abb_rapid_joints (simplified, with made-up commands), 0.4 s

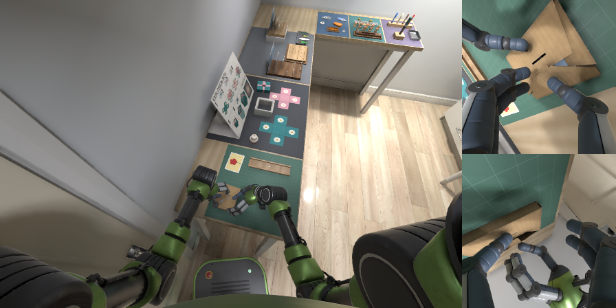R joints -6 -13 91 27 -49 -142, 397 -41 50, -9 76 -65, -84 29 46, 73, tips 0 -45 145, 12 44 147, -12 44 147. L joints -24 2 83 -5 -91 -45, 457 6 43, 19 -50 -85, -30 79 -53, 23, tips 0 20 146, 12 -20 147, -12 -20 147. Torso joints 816. Base. Camera 99 -7 956, 53 -4 -85, -8 -100 0
T_ROB_R: MoveAbsJ [-6.5,-12.9,91.4,26.9,-48.8,-142.3], v10, fine, tool0;
T_ROB_R: g_MoveTo 72.6;
T_ROB_R: Set_thumb [0.0,-45.5,145.5];
T_ROB_R: Set_index [11.5,44.2,146.7];
T_ROB_R: Set_middle [-11.5,44.3,146.6];
T_ROB_L: MoveAbsJ [-23.9,2.1,83.5,-5.4,-91.1,-45.3], v10, fine, tool0;
T_ROB_L: g_MoveTo 22.7;
T_ROB_L: Set_thumb [0.0,20.1,145.7];
T_ROB_L: Set_index [11.5,-19.7,146.6];
T_ROB_L: Set_middle [-11.5,-19.7,146.6];
Set_torso [815.9];
Set_base [0.0,0.0,0.0];

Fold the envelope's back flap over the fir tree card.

T_ROB_R: MoveAbsJ [-6.5,-12.2,89.7,27.0,-49.5,-142.2], v20, fine, tool0;
T_ROB_R: g_MoveTo 86.3;
T_ROB_R: Set_thumb [0.0,-59.3,144.5];
T_ROB_R: Set_index [11.5,44.8,146.7];
T_ROB_R: Set_middle [-11.5,44.8,146.6];
T_ROB_L: MoveAbsJ [-18.1,-2.0,85.2,-2.5,-85.2,-51.0], v80, fine, tool0;
T_ROB_L: g_MoveTo 24.3;
T_ROB_L: Set_thumb [0.0,21.1,144.7];
T_ROB_L: Set_index [11.5,-19.1,146.9];
T_ROB_L: Set_middle [-11.5,-19.1,146.9];
